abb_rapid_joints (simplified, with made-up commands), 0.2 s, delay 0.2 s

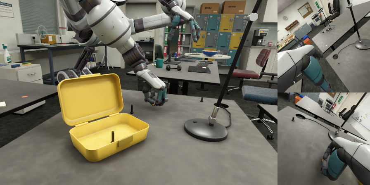R joints -6 127 7 126 35 -41 110, 646 -382 18, 0 0 -100, 97 -24 0, 0, tips 24 44 133, 27 70 134, 9 55 81. L joints 138 22 -82 111 68 -96 86, 687 -103 320, 0 0 -100, -100 0 0, 119, tips 22 14 152, 30 -130 154, 6 -130 154. Torso joints 286. Camera 903 -1134 321, -39 87 -29, 91 42 3
T_ROB_R: MoveAbsJ [-6.1,127.3,7.3,126.3,34.5,-40.9,110.2], v10, fine, tool0;
T_ROB_R: g_MoveTo 0.0;
T_ROB_R: Set_thumb [24.1,44.0,133.2];
T_ROB_R: Set_index [27.4,70.3,134.5];
T_ROB_R: Set_middle [8.7,55.0,81.0];
T_ROB_L: MoveAbsJ [138.3,21.7,-82.0,110.8,68.1,-96.5,86.2], v10, fine, tool0;
T_ROB_L: g_MoveTo 119.0;
T_ROB_L: Set_thumb [21.5,13.5,151.9];
T_ROB_L: Set_index [29.9,-129.7,153.6];
T_ROB_L: Set_middle [5.8,-130.2,154.5];
Set_torso [286.2];

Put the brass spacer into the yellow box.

T_ROB_R: MoveAbsJ [-5.0,127.6,6.8,126.6,35.5,-40.7,109.6], v30, fine, tool0;
T_ROB_R: g_MoveTo 0.2;
T_ROB_R: Set_thumb [24.2,47.2,132.0];
T_ROB_R: Set_index [27.7,67.9,133.4];
T_ROB_R: Set_middle [8.7,55.0,80.8];
